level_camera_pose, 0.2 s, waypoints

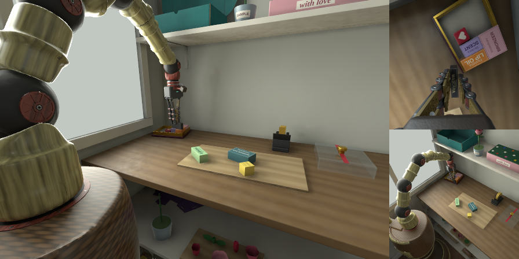R -107 219 975, 1 100 -1, 69 0 73, 17. Base. Camera 330, -1 27 96, 100 2 0
R473555494501600499569500573017 B500500500

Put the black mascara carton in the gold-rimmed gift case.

R468556499502600499554500584014
